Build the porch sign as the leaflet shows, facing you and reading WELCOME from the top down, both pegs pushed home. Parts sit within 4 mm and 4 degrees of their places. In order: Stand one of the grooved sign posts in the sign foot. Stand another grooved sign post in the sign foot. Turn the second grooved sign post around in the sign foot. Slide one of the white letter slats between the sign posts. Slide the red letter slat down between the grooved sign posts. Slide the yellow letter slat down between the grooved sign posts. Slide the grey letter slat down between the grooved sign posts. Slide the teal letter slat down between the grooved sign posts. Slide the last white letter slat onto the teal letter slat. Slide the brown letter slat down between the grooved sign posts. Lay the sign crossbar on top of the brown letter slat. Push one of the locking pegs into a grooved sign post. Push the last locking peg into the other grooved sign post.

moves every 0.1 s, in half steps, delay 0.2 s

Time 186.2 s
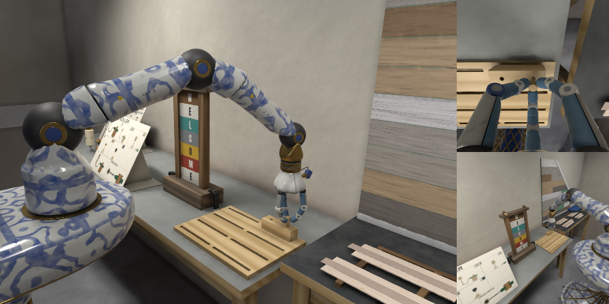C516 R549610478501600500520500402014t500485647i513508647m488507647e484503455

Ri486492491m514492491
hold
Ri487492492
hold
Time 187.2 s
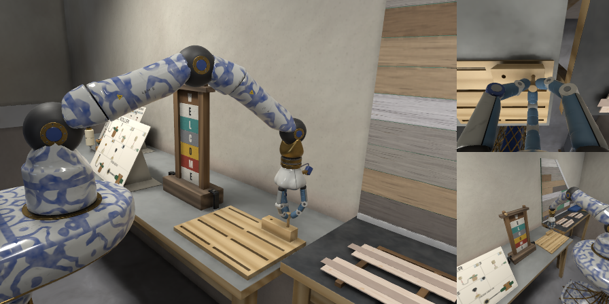C516 R549604478501600500520500402011t500486646i512507646m489506646e482498455

R441418543527494470500
R422420556532496464500
R411426563534500466500
R406432567535504470500
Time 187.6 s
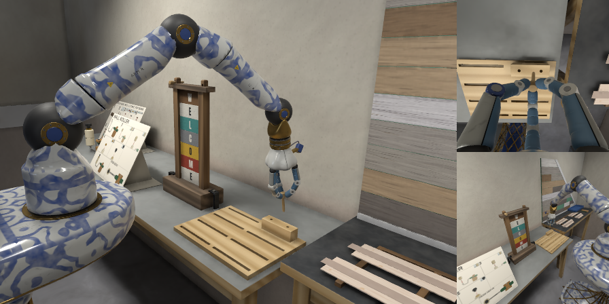C516 R540588485517597515524510404010t500486646i512507646m489506646e467476450

R406436567534506474500
R404440567532510479500
R404440565530512481500
R401438564528514482500
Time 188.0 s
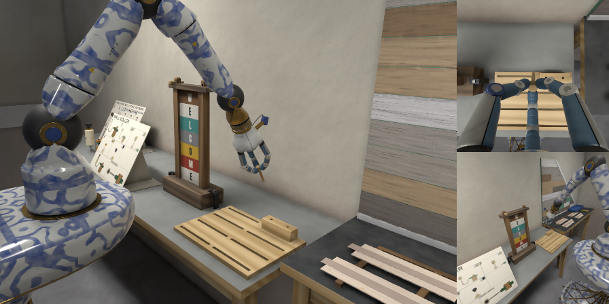C516 R524575498536586535526527407010t500486646i512507646m489506646e455463443

R401436562526516483500e415468506
R401434562524516483500
R402432560523516479500
R402428551522516475500
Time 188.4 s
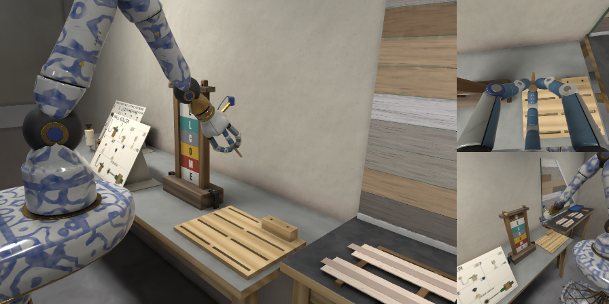C516 R501560513554570548520544413011t500486646i512507646m489506646e434454441

R403424547520512474500
R405418540518508468500
R412414536519502462500
R423412529521496455500
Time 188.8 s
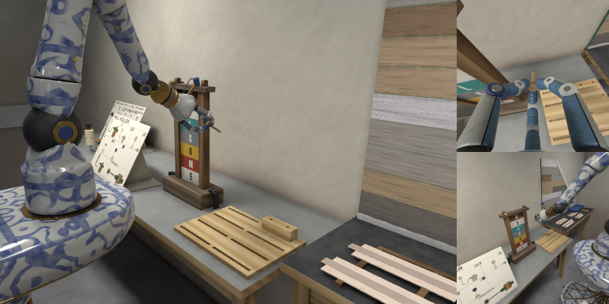C516 R481544524569551552521554419011t500486646i512507646m489506646e421451440

R438414525520488451500
R458426522519484454500
R478440518516482460500
R497462519511484470500i486493493
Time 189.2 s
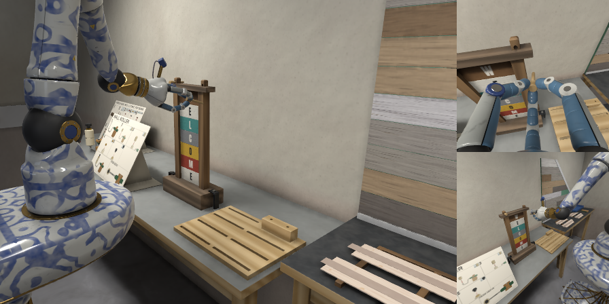C516 R466525529578519560542555428011t500486646i512507646m489506646e417451440

R509478518507490481500
R512490513504494491500
R506496507
hold
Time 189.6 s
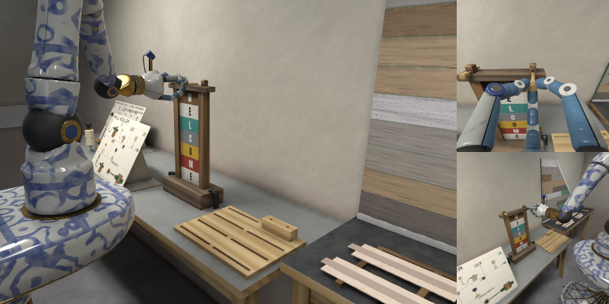C516 R465517533574501567557551436011t500486646i512507646m489506646e419452442

hold
hold
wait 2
R507508504
R513516509500502500500
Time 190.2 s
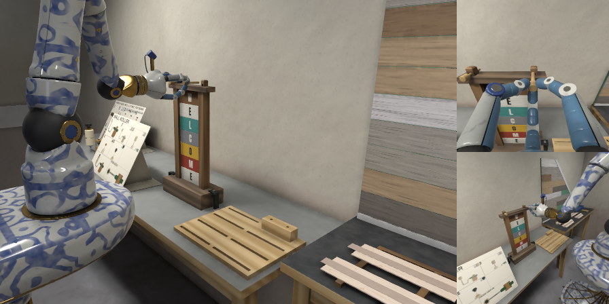C516 R466517533573500568558551437011t500486646i512507646m489506646e419452442

R518514514
R516506514
R516502512
R513500511
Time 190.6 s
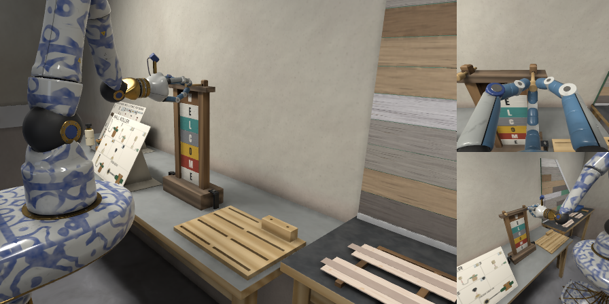C516 R469519536574500567558551436011t500486646i512507646m489506646e422453447

R508500508
hold
hold
hold
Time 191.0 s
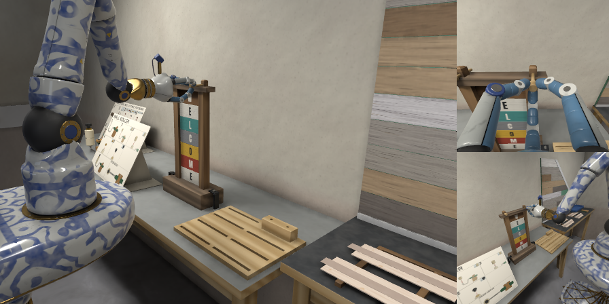C516 R471520538574500567558551436011t500486646i512507646m489506646e423454448

R501500502
R505500505501500498500
R508500506
R508500508501500498500
R508500506
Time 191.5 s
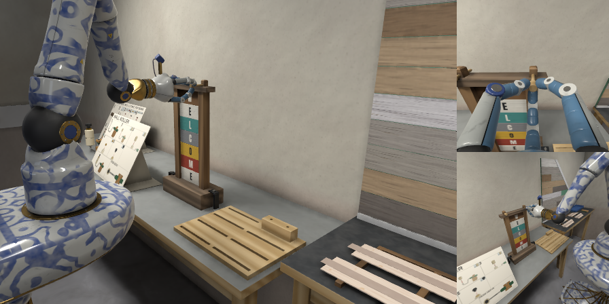C516 R472520538574499567558551437011t500486646i512507646m489506646e424454449

R508500508
R508500508
R508500508
R508498506
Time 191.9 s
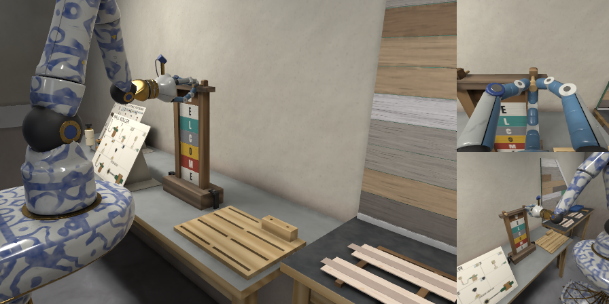C516 R473520540574498567559550437011t500486646i512507646m489506646e425455450

R510498506
R510500508
R508500508
R508500508
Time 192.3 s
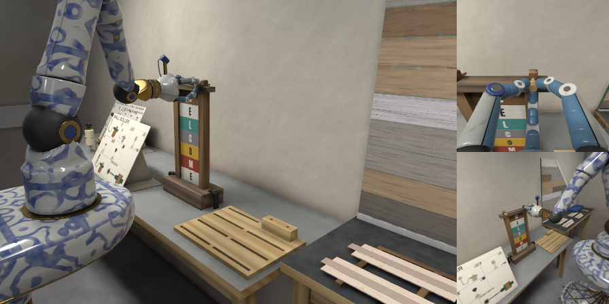C516 R475520542574498567559550437011t500486646i512507646m489506646e426455451

R508500506
R508500508
R508500508
R508500508
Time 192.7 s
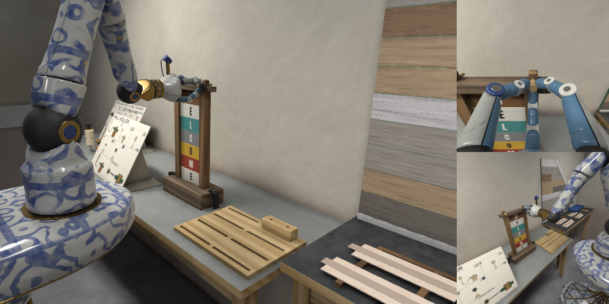C516 R477520543574498567559550437011t500486646i512507646m489506646e426456452

R511500510i486493492m513493493
R502500501
R500500500
hold
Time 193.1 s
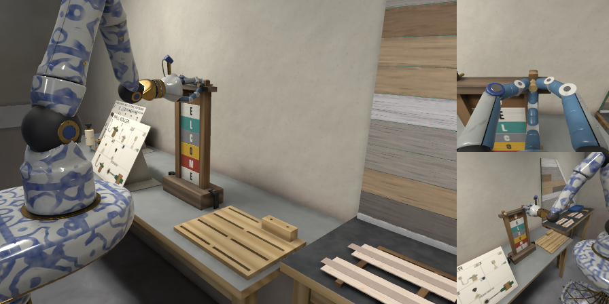C516 R477520544574498567559550437010t500486645i512507646m489506645e427456453

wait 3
Rt500508496i488494493m511494494
R500500500t500503499i495497498m505498498
Rt500499500i501500500m499500500
R500500500t500499500i501501500m499501500
R500500500t500499500i501501500m499501500
R498500499t500498500i501501500m498501500
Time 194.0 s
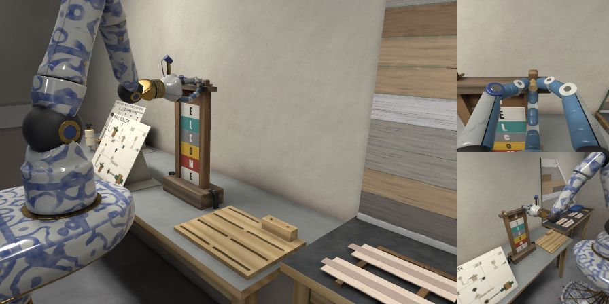C516 R477520543574498567559550437013t500485646i514507647m488506646e427456452

Rt500496500i504502500m495503500
R498498499t500489500i509505500m488507500
R498500499i509505500m488507501
R495500495m492505501
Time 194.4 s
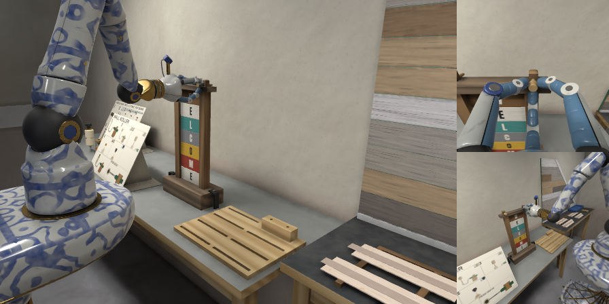C516 R477520543574498567559550437020t500481646i516509647m485508645e426456452

R489500489m497502501
R478498479t500499500
R469494471
R464488466
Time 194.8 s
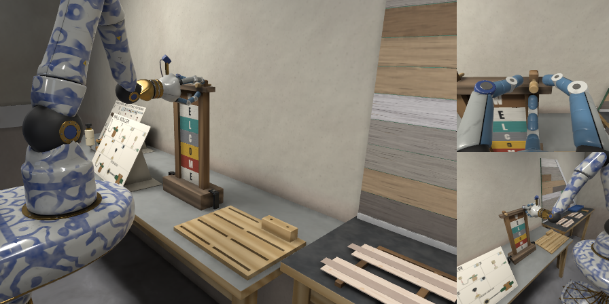C516 R475520541574498567559550437039t500473646i524514647m476514647e425455451

R470470473
R481452482
R489450490
R494460493
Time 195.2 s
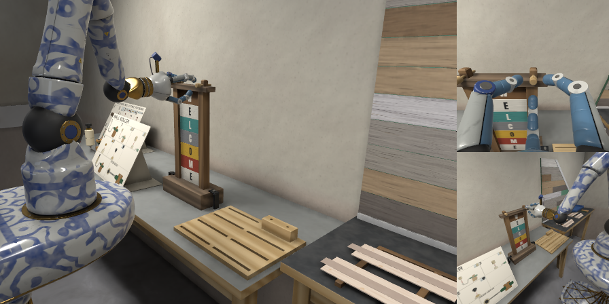C516 R468515536574498568559550437039t500473646i524514647m476514647e419452442

R497478497
hold
hold
hold
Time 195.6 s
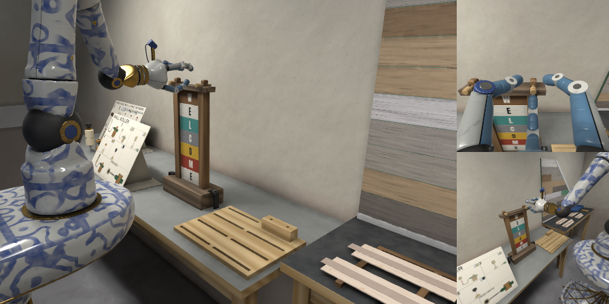C516 R467508534574498567559550437039t500473646i524514647m476514647e416450437

hold
hold
hold
hold
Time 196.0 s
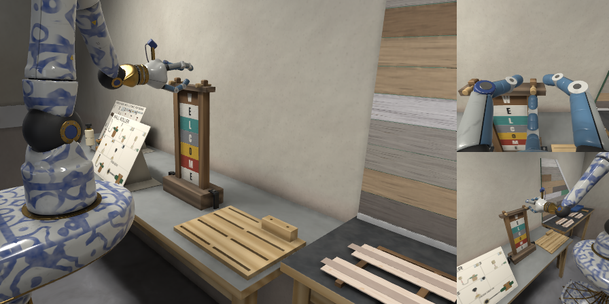C516 R467509534574498567559550437039t500473646i524514647m476514647e416450437

hold
hold
hold
hold
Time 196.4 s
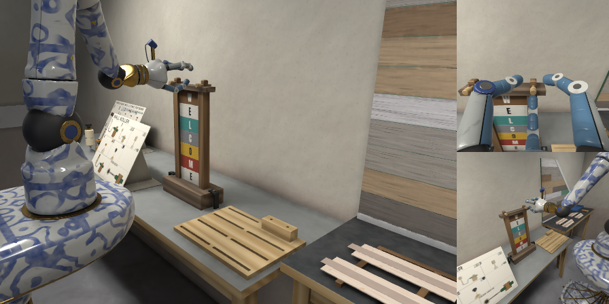C516 R467509534574498567559550437039t500473646i524514647m476514647e416450437

done
